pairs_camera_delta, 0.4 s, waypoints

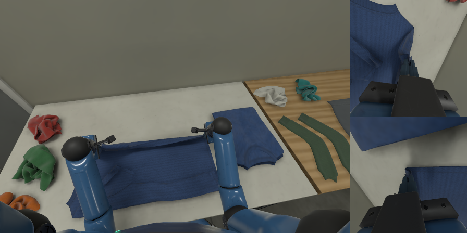R 164 101 811, -6 28 96, 15 95 -27, 5. L -349 140 686, -22 19 96, -21 -97 14, 4. Base. Head 0 52. Camera 1585, 0 -62 -79

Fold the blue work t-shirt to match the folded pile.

R: position x=+2 y=+17 z=-2 rotation rx=+5.2 ry=-0.7 rz=+0.6 grip=-5 | L: position x=+8 y=+52 z=-3 rotation rx=-0.3 ry=-6.0 rz=-6.3 grip=-4 | base forward=+0 left=+0 turn_left=+0.0
